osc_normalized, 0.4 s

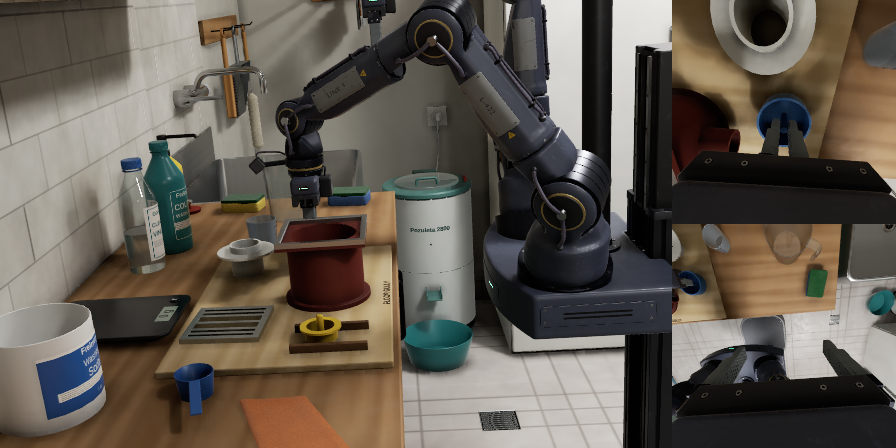R 366 -255 363, 0 0 -100, 0 -100 0, 110. L 504 78 63, 0 0 -100, 0 -100 0, 11. Base. Camera 339 1461 491, 8 -96 -28, -99 -6 -8

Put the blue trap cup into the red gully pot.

[0.000, 0.000, 0.000, 0.000, 0.000, 0.000, -1.00, -0.003, 0.025, 0.348, 0.001, 0.003, -0.001, 0.86, 0.000, 0.000, 0.000]
